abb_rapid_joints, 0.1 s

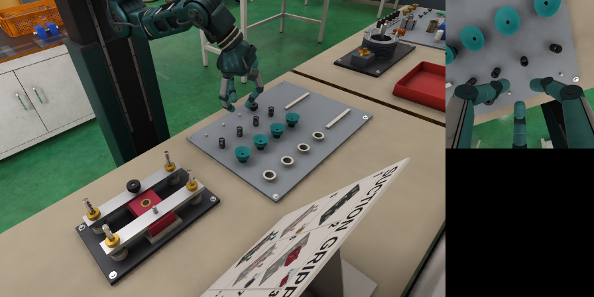R joints -7 -11 119 17 -72 155, 368 67 946, 0 0 -100, -84 -54 0, 35, tips 0 -26 152, 22 13 152, -22 13 152. Torso joints 835. Base. Camera 791 -424 1350, -53 53 -66, 74 67 -6
MoveAbsJ [-7.3,-10.8,119.2,16.6,-72.0,155.0], vmax, fine, tool0;
g_MoveTo 34.8;
Set_thumb [0.0,-25.6,152.5];
Set_index [22.3,12.9,152.2];
Set_middle [-22.2,12.8,152.3];
Set_torso [835.3];
Set_base [0.0,0.0,0.0];

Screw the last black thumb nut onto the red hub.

MoveAbsJ [-13.4,-10.9,118.0,16.0,-70.5,155.8], vmax, fine, tool0;
g_MoveTo 34.6;
Set_index [22.1,12.1,152.1];
Set_middle [-21.9,12.9,151.7];
